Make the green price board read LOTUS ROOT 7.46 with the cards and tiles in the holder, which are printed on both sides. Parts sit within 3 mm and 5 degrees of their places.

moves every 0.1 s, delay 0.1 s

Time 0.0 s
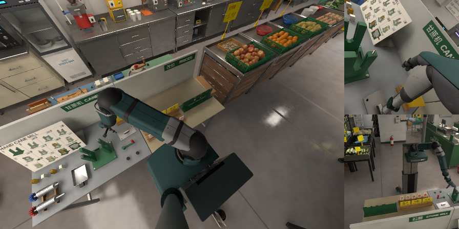C560 R372710345500600500408500539096t515488623i521606624m504606625e444583319 E468560

hold
E491498
E467494
E434488
E400482
E375478
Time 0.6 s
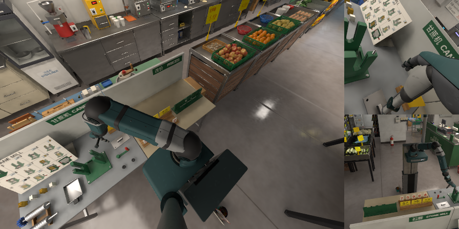C558 R357711323500600500403500524096t515488623i521606624m504606625e432584309 E458558

E364475
E368476
E388480
E420486
hold
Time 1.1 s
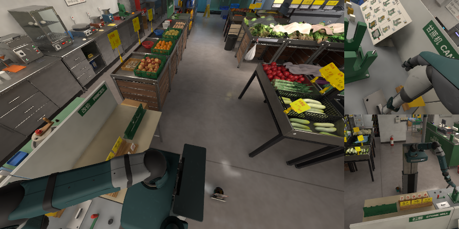C551 R335712216500600500409500459096t515488623i521606624m504606625e403585252 E420551

hold
hold
hold
hold
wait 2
B498500504
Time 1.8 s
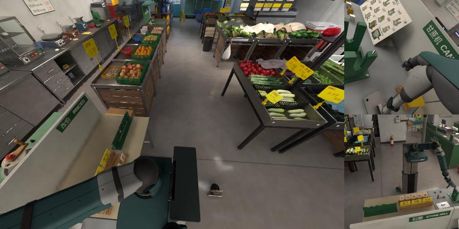C550 R338712199500600500414500449096t515488623i521606624m504606625e402585241 E414550

B490500515
B482500527
B482500528
B490500518
B497500510
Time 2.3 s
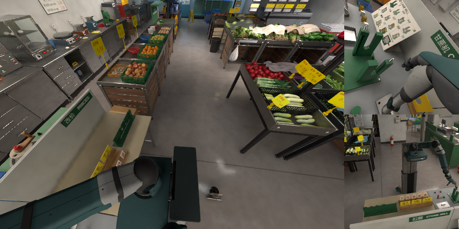C550 R337712199500600500414500449096t515488623i521606624m504606625e399585242 E414550

B500500512
B500500522
B500500534
R503499498 B500500544
B500500553
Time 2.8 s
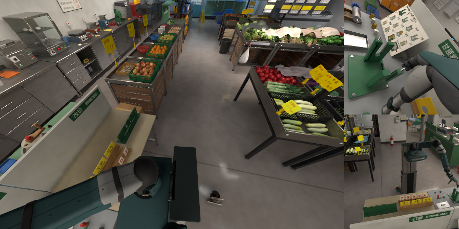C550 R338712199500600500414500449096t515488623i521606624m504606625e400585243 E414550

B500500560
B500500567
R502499499 B500500573
B500500577
R500500500 B500500579
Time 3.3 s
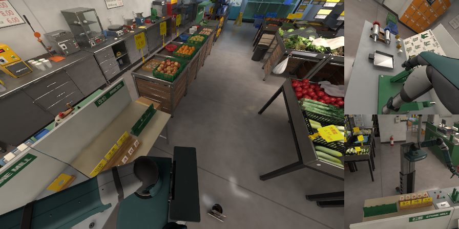C550 R339712199500600500414500449096t515488623i521606624m504606625e400585244 E414550

B500500581
B500500581
B500500580
B500500577
B500500574
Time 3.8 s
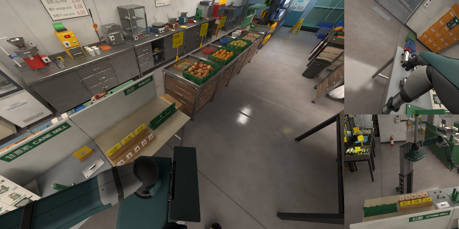C550 R339712199500600500414500449096t515488623i521606624m504606625e400585244 E414550

B500500568
B500500561
B500500553
R500500501 B500500545
B500500536
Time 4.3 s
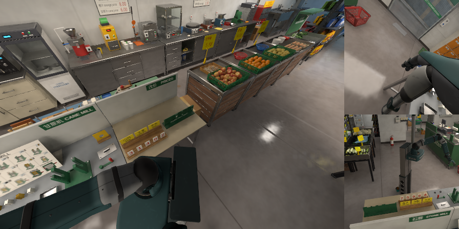C550 R338712199500600500414500449096t515488623i521606624m504606625e401585242 E414550

R499500501 B500500526
B500500515
R499500501 B500500507
B499500510
B498500523
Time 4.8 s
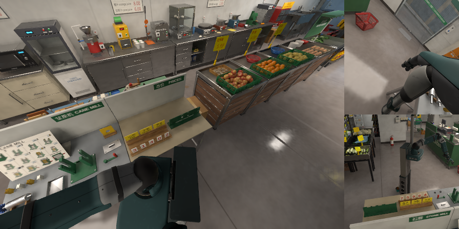C550 R338712199500600500414500449096t515488623i521606624m504606625e401585241 E414550

R502499499 B498500538
B497500551
R501500499 B497500561
B496500569
B496500574
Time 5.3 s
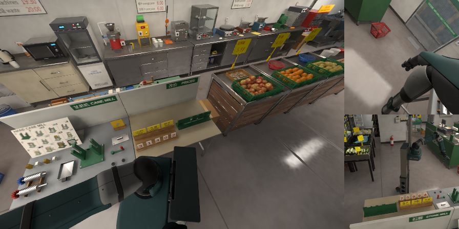C550 R339712199500600500414500449096t515488623i521606624m504606625e401585243 E414550

B495500575
B496500572
R500499500 B496500566
B497500558
B497500547
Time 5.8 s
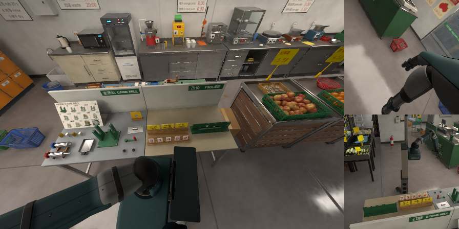C550 R338712199500600500414500449096t515488623i521606624m504606625e401585243 E414550

R500500501 B498500534
B498500519
R499500501
R499500501
hold
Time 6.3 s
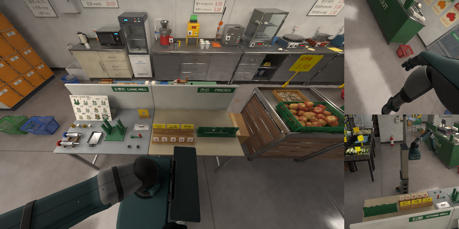C550 R338712199500600500414500449096t515488623i521606624m504606625e401585241 E414550

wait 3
Ri501500500
Ri502500500m501500500
Rm502500500
hold
Ri501500500
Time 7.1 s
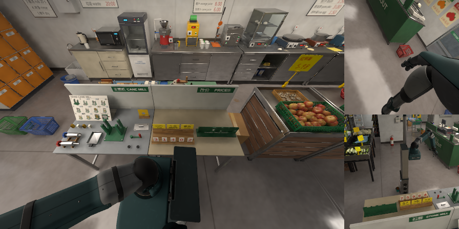C550 R338712199500600500414500449096t515488623i523605624m506606625e402585241 E414550

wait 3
R496498510499504498500t500510501i500486501m500489500
R491496523498509496500t500511501i500485501m500488500
R484492540497516494500t500514501i500487500m500488500
R478490553496521493500t500512500i500490500m500488500
R476489561495524492500t500512500i500488500m500488500
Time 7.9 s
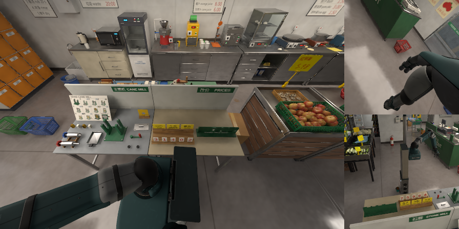C550 R335711208505600497408503461078t515499624i524591625m506595625e400583246 E414550

R475489565495525491500t500512500i500488500m500488500
R475488566495526491500t500511500i500489500m500488500
R476488567495526492500t500511500i500489500m500488500
R480488568495526492500t500510500i500495500m500489500
R486489570495526492500t500508500i500495500m500495500
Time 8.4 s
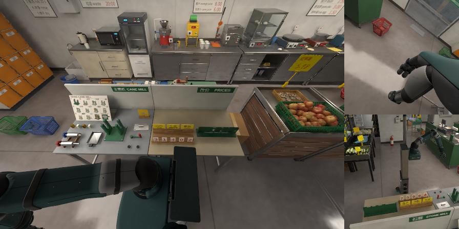C550 R322704240515597482402517505043t515516625i524574626m506576625e395579264 E414550

R491489572495527493500t500503500m501496500
R496489571495527494500i500499500m500499500
R498488571495526494500t500504499i500497499m500496499
R500489570495526494500t500501500i500499500m500499500
R501489570495527494500t500506499i500496499m500497499
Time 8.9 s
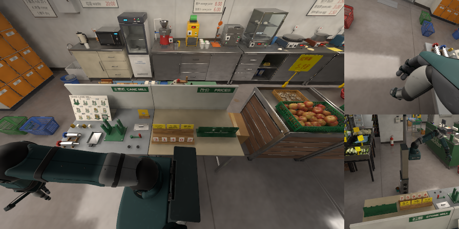C550 R318698276514592464418532548030t515524624i524569625m506569625e395575283 E414550

R503489571495527494500t500500501i500501500m500501500
R508489570495526495500
R514489569495527495500t500498500
R520489567495527495500
R523489565495526495500
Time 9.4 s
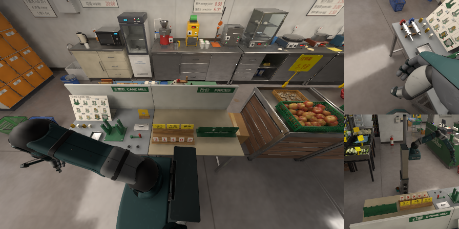C550 R321692311502587450455545577028t515525625i524568625m506568625e398573301 E414550

R525489565495526495500
R526489565495527496500
R528489563495527496500
R530489562495527495500
R534489559495526495500
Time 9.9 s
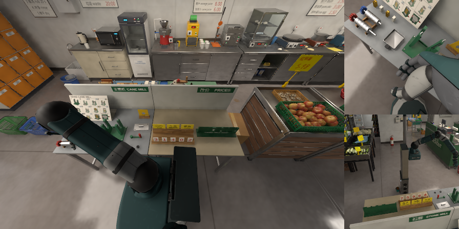C550 R333686345482582446500555584029t515525624i524569625m506569625e406571317 E414550

R538490555495526496500
R543489552496527496500
R546489549496527496500
R547489547496526496500
R548489547495526496500
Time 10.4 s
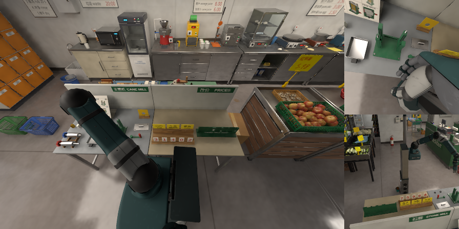C550 R353680375463580453544560567029t515525624i524569625m506569625e417569330 E414550

R548489546495526496500
R549489544495526496500
R552489539495527496500
R556489534496527496500
R559489528496527496500
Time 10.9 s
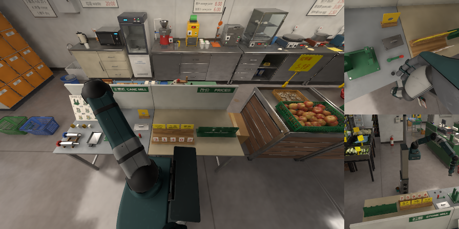C550 R380674399449580469574559532029t515525624i524569625m506569625e430568341 E414550

R560489524495526495500
R560489523495526495500
R560489523495526495500
R560489521495526495500
R560489519495526495500
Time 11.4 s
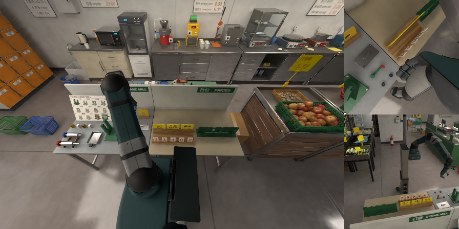C550 R413668414445583488584554488029t515525624i524569625m506569625e445566347 E414550

R561489513495526495500
R562489507495526495500
R563488501495527495500
R563488497495527495500
R563489496494526495500
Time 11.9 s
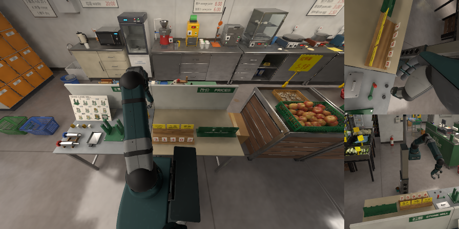C550 R447662421452587507571543444029t515525624i524569625m506569625e461565351 E414550

R561490496494525495500
R557490497494524495500
R551490498494522496500
R536494498496516497500
R520497499498509498500
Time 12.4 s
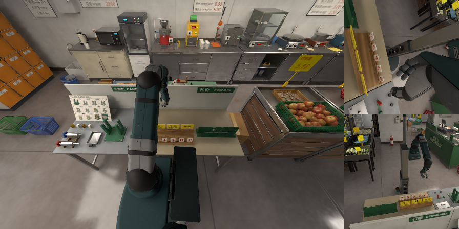C550 R481656420465592516541531414029t515525624i524569625m506569625e477566351 E414550

R507498500499504499500
hold
R499500500
R499500500500500500500
hold
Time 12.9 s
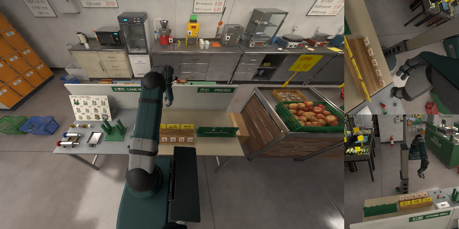C550 R487656419468593517533528410029t515525624i524569625m506569625e480567352 E414550

R499503500e500504500
R500509500e500509500
R499515500e500515500
R499520500e500520501
R500525500e500523501
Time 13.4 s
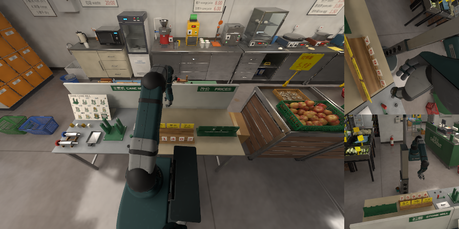C550 R486656419468593517534528410029t515525624i524569625m506569625e479566352 E414550

R500526500e500524501
R500525500e500523501
R500522500e500522500
R500521500e500521500
R500521499e500521500
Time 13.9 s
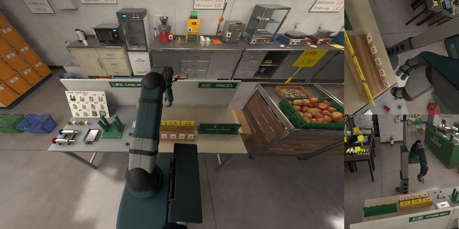C550 R486657419468593517534528410029t515525624i524569625m506569625e479566352 E414550

R500521499e500521500
R500520500e500522500
R500522500e500522500
R500521500e500521500
R500521500e500521500
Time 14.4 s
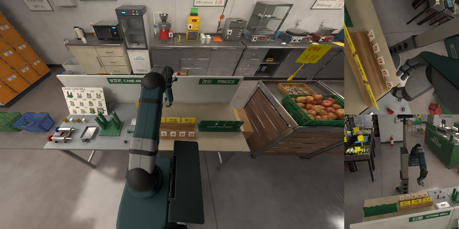C550 R486657419468593517534528410029t515525624i524569625m506569625e479566352 E414550

R500520500e500521500
R500521500e500522500
R500519500e500521500
R500515500e500519499
R500509500e500513499
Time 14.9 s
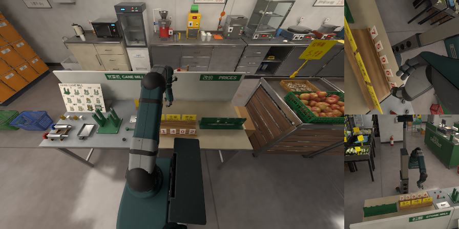C550 R487657419468593517534528410029t515525624i524569625m506569625e479566352 E414550

hold
R500501500
hold
hold
hold
